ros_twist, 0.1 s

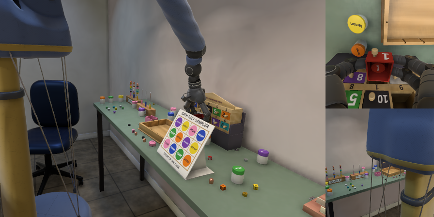R 552 -710 105, 25 -4 -97, 26 96 3, 48, tips 0 -37 162, 15 34 161, -15 34 161. Base. Camera -338 -1343 442, 68 68 -26, 72 -70 4

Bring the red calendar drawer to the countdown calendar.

twist: {linear: {x: 0.001, y: -0.010, z: 0.000}, angular: {x: -0.07, y: 0.01, z: -0.08}}
gripper: {position: 0.033}
thumb: {thumb_x: 0.000, thumb_y: 0.000, thumb_z: 0.000}
index: {index_x: 0.000, index_y: 0.000, index_z: 0.000}
middle: {middle_x: 0.000, middle_y: 0.000, middle_z: 0.000}
cmd_vel: {linear: {x: 0.000, y: 0.000}, angular: {z: 0.00}}
